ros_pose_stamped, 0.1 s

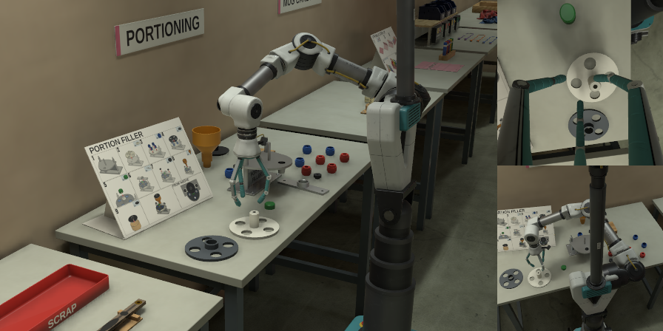R 401 255 88, 0 0 -100, -77 64 0, 65, tips 0 -39 200, 34 19 200, -33 20 200. Base. Camera -580 1940 900, 47 -81 -34, -87 -50 0
pose: {position: {x: 0.4007, y: 0.2546, z: 0.0878}, orientation: {x: 0.424, y: -0.906, z: 0.002, w: 0.001}}
gripper: {position: 0.0647}
thumb: {thumb_x: 0.0000, thumb_y: -0.0391, thumb_z: 0.1997}
index: {index_x: 0.0336, index_y: 0.0189, index_z: 0.1998}
middle: {middle_x: -0.0333, middle_y: 0.0195, middle_z: 0.1995}
base: {forward: 0.0000, left: 0.0000, turn_left: 0.000}

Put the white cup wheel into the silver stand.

pose: {position: {x: 0.3686, y: 0.2693, z: 0.0818}, orientation: {x: 0.424, y: -0.906, z: 0.003, w: 0.001}}
thumb: {thumb_x: 0.0000, thumb_y: -0.0394, thumb_z: 0.2002}
index: {index_x: 0.0339, index_y: 0.0190, index_z: 0.1998}
middle: {middle_x: -0.0339, middle_y: 0.0190, middle_z: 0.1998}
